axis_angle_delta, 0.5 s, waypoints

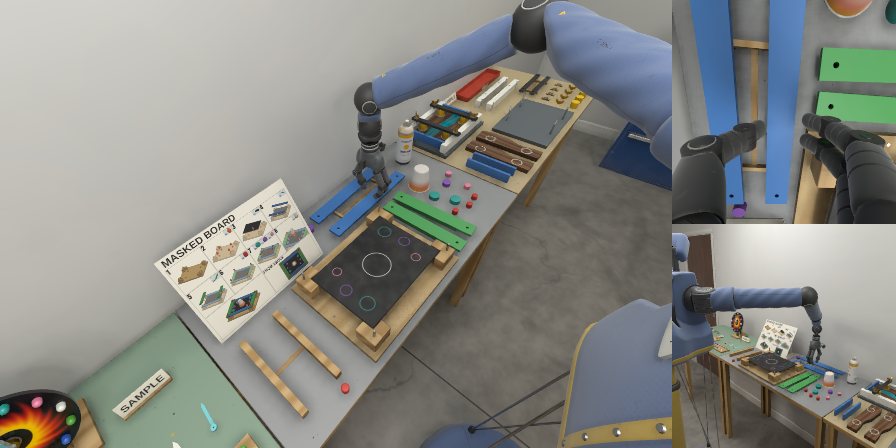R 803 -539 964, -4 0 -100, -99 15 4, 44, tips 0 -34 177, 15 33 178, -15 33 178. Base. Camera 375 257 1773, 41 -53 -74, -83 -55 -7

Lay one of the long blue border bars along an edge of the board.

position: 0.1 0.4 -5.4; gripper: 6.0; thumb: 0.0 -0.8 0.0; index: 0.0 0.8 0.1; middle: 0.0 0.7 0.0
base: 0.0 0.0 0.0
